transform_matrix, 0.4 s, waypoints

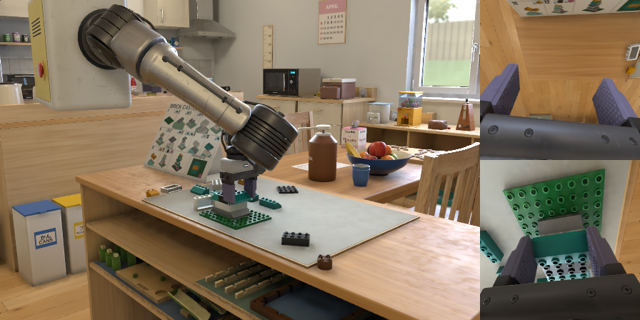R 359 -181 75, 0 0 -100, -98 -19 0, 62. L 372 525 334, 0 0 -100, 0 -100 0, 94. Base. Camera -235 -1213 413, 49 85 -20, 87 -50 -1
right matrix: 0.186 -0.982 -0.003 0.359 -0.982 -0.186 0.003 -0.181 -0.003 0.002 -1.000 0.075; gripper: 0.062
left matrix: 1.000 0.000 0.001 0.372 0.000 -1.000 0.000 0.525 0.001 0.000 -1.000 0.334; gripper: 0.094
base: 0.000 0.000 0.000

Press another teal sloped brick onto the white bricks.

right matrix: 0.186 -0.982 -0.003 0.358 -0.982 -0.186 0.002 -0.182 -0.002 0.002 -1.000 0.074; gripper: 0.050
